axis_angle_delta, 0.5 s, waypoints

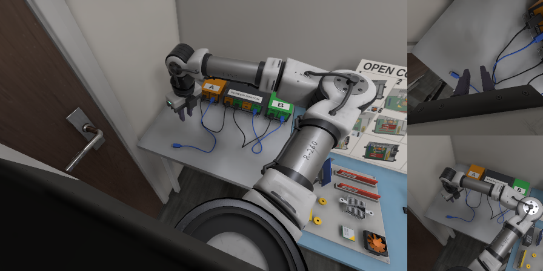R 622 251 90, 4 5 -100, 90 -43 1, 24. Camera 238 27 574, 54 22 -81, 37 -93 0

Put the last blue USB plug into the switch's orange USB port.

position: -5.5 1.6 -1.0; rotation: -0.13 0.05 0.99 22.0
